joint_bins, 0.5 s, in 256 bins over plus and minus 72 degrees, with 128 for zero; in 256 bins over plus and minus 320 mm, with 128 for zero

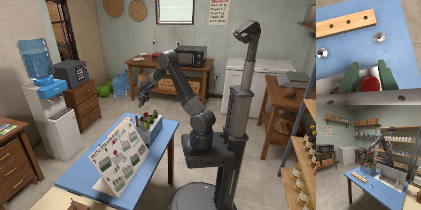R joints 47 46 79 11 32 157, 455 -487 207, 35 -22 -91, -54 -84 0, 32. Torso joints 515. Base. Camera 368 1012 998, -3 -88 -47, -100 6 -4

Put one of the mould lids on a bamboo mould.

128 154 107 122 123 138 74 128 128 128 128
